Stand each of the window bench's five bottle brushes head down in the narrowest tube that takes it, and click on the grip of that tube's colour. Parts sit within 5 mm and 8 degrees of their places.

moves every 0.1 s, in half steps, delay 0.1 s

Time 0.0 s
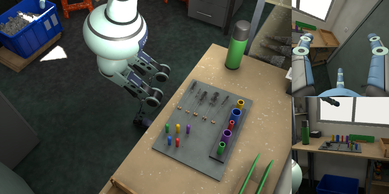C554 R411616450528511405404495472142t500418647i571541647m429541647e465561511

hold
R505504496500496503500
R515510489504490508500
R531520478507482515500
R548530468510470524500
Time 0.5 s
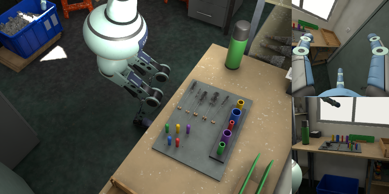C554 R414619448534515407407490465142t500418647i571541647m429541647e465561510

R563538461511460533500
R572544458510454537500
R578548460509448539500
R577546462507446537500
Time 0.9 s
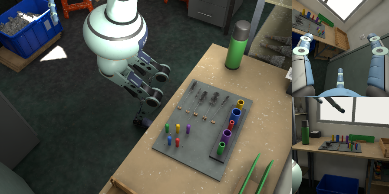C554 R428627441554531422426474439142t500418647i571541647m429541647e466562508

R573546464503444537500
R573546467500442537500
R572546468497442535500
R574544470494440533500
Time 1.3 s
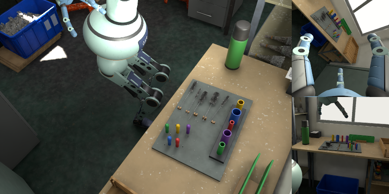C554 R445638434570550449468459415142t500418647i571541647m429541647e466562503

R571542470493438530500
R570544472491436526500
R570542472489434522500
R566540474489434519500
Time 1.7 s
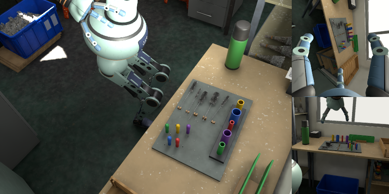C554 R463649428575565486527451417142t500418647i571541647m429541647e465564493

R561536477489440515500
R551532480490448510500
R538522485493462507500
R524514490495476504500
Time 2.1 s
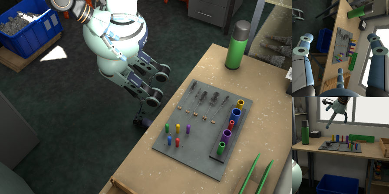C554 R474656425569571510560450438142t500418647i571541647m429541647e466567484

R514508495496486502500
R507504497497494500500
R503502500498498499500
hold
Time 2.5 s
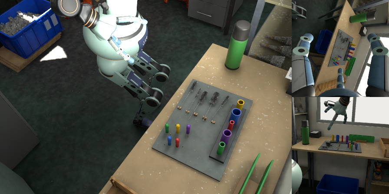C554 R476658424568572513565449443142t500418647i571541647m429541647e467568482

R500500500500500500500
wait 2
B498498500
B493492500
B487484500
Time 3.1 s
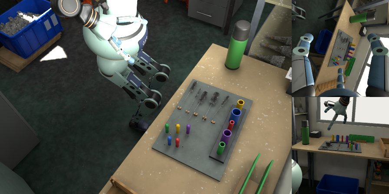C554 R476658424568572513565449444142t500418647i571541647m429541647e465568481

B481477500
B476472500
B473469500
B473468500
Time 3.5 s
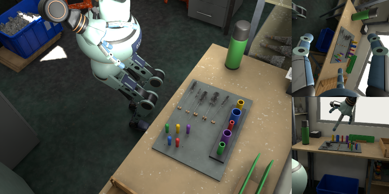C554 R466658418568572513565449443142t500418647i571541647m429541647e456568475

B475470500
B479475500
B484481500
B490488500
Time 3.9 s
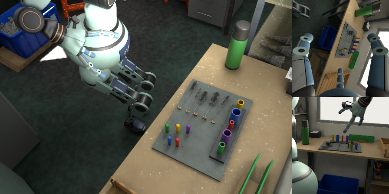C554 R451658408568572514565449443142t500418647i571541647m429541647e442568466

hold
hold
hold
hold
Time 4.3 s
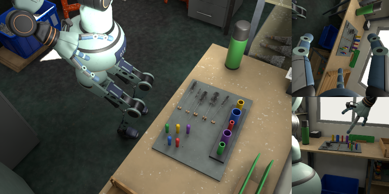C554 R449658406568572514565449444142t500418647i571541647m429541647e439568464

hold
hold
hold
R506502499499498502500t500507500i494497500m506497500
